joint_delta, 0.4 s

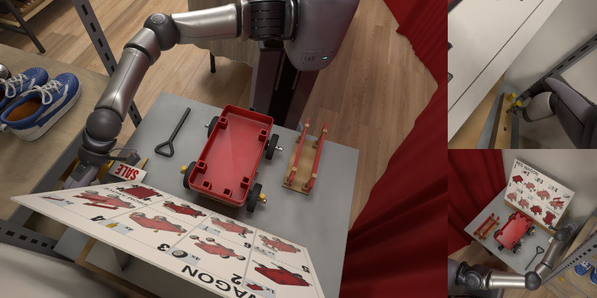R joints 127 87 46 71 70 33 -142, 511 -617 57, 30 -9 -95, 73 -62 29, 2, tips 13 29 104, 14 49 105, 5 38 53, -9 36 47. Torso joints 649. Base. Camera 732 -312 653, -51 3 -86, 6 100 0

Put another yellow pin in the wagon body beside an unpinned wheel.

R571499552499515611433498t501512496i502490496m500500500r500500500 B500500500
